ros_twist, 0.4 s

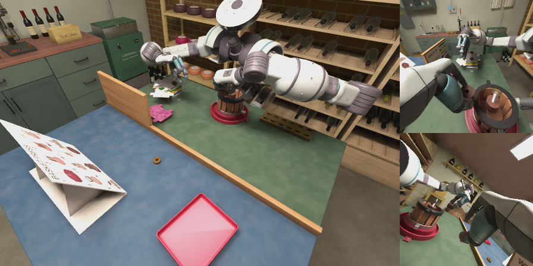R 559 24 193, -8 70 -71, -8 71 70, 23, tips 22 28 153, 22 88 155, 9 54 93. L 468 248 195, -36 -30 -88, -54 84 -6, 23, tips 21 -29 153, 22 -89 155, 8 -55 79. Base. Camera 1069 819 660, -46 -58 -67, -79 61 1

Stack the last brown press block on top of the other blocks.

right_twist: {linear: {x: 0.000, y: 0.000, z: 0.000}, angular: {x: 0.00, y: 0.00, z: 0.00}}
right_gripper: {position: 0.023}
right_thumb: {thumb_x: 0.000, thumb_y: 0.000, thumb_z: 0.000}
right_index: {index_x: 0.000, index_y: 0.000, index_z: 0.000}
right_middle: {middle_x: 0.000, middle_y: 0.000, middle_z: 0.000}
left_twist: {linear: {x: -0.169, y: -0.069, z: 0.040}, angular: {x: 0.01, y: 0.00, z: -0.48}}
left_gripper: {position: 0.008}
left_thumb: {thumb_x: 0.000, thumb_y: 0.000, thumb_z: 0.000}
left_index: {index_x: 0.000, index_y: 0.000, index_z: 0.000}
left_middle: {middle_x: 0.000, middle_y: 0.000, middle_z: 0.000}
cmd_vel: {linear: {x: 0.000, y: 0.000}, angular: {z: 0.000}}
